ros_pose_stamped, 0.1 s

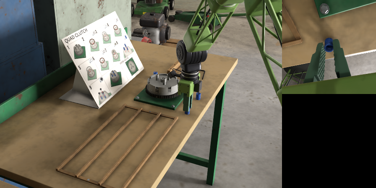R 846 -258 15, 0 0 -100, 46 -89 0, 17. Base. Camera -67 646 765, 71 -53 -47, -60 -80 1
pose: {position: {x: 0.8462, y: -0.2583, z: 0.0149}, orientation: {x: -0.972, y: -0.236, z: -0.001, w: 0.000}}
gripper: {position: 0.0175}
base: {forward: 0.0000, left: 0.0000, turn_left: 0.000}

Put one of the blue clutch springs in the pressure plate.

pose: {position: {x: 0.8462, y: -0.2583, z: 0.0279}, orientation: {x: -0.972, y: -0.236, z: -0.001, w: 0.000}}
gripper: {position: 0.0116}
base: {forward: 0.0000, left: 0.0001, turn_left: 0.000}
